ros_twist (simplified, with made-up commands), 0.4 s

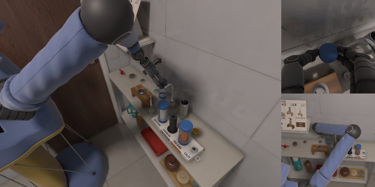R 792 -396 151, 45 -29 -84, -55 -84 0, 50, tips 0 -37 176, 15 35 178, -15 35 178. Base. Camera 227 -919 716, 45 62 -65, 76 -65 -9

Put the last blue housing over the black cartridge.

twist: {linear: {x: -0.115, y: 0.011, z: 0.235}, angular: {x: 0.01, y: -0.01, z: -0.17}}
gripper: {position: 0.035}
thumb: {thumb_x: 0.000, thumb_y: 0.000, thumb_z: 0.000}
index: {index_x: 0.000, index_y: 0.000, index_z: 0.000}
middle: {middle_x: 0.000, middle_y: 0.000, middle_z: 0.000}
cmd_vel: {linear: {x: 0.000, y: 0.000}, angular: {z: 0.000}}
